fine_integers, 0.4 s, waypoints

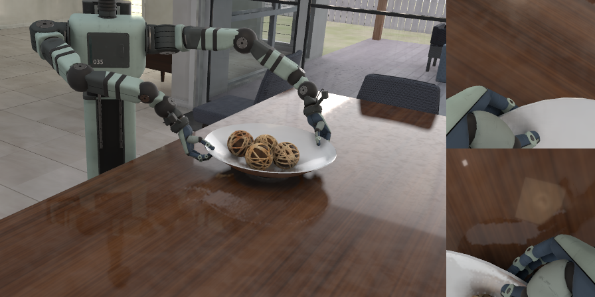R 522 304 76, 45 88 -15, 1 -18 -98, 10, tips 12 27 104, 19 46 104, 5 52 104, -11 54 101. L 487 690 73, 74 -40 -54, 5 -77 64, 6, tips 14 -31 103, 17 -50 105, 4 -48 106, -11 -45 103. Camera 1929 -3 669, -90 22 -37, 22 97 5
52169,30405,7640,-17086,3255,-4144,967,1202,2682,10415,1869,4614,10364,464,5204,10404,-1079,5414,10085,48695,69009,7335,22855,4276,9909,571,1432,-3056,10344,1742,-4989,10548,360,-4787,10553,-1105,-4543,10303

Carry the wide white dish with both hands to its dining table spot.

50440,26961,10182,-17104,3239,-4258,4511,1262,923,10464,1761,6815,10553,373,7138,10527,-1082,7348,10175,44955,71575,10201,22861,4298,9901,3873,1273,-1183,10416,1745,-6576,10500,330,-6565,10504,-1025,-6374,10216
